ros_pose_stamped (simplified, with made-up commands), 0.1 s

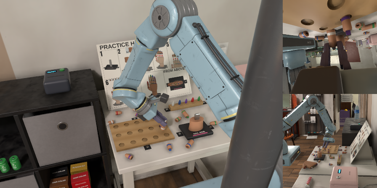R 439 96 61, -27 -66 -71, 92 -40 2, 16. Base. Camera -216 359 608, 83 -23 -51, -28 -96 -3
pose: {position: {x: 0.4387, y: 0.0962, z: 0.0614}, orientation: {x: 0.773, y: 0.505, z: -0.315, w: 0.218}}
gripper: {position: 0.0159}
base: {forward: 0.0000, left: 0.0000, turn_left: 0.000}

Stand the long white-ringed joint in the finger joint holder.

pose: {position: {x: 0.4252, y: 0.1327, z: 0.0582}, orientation: {x: 0.729, y: 0.486, z: -0.402, w: 0.265}}
gripper: {position: 0.0093}
base: {forward: 0.0000, left: -0.0001, turn_left: 0.000}
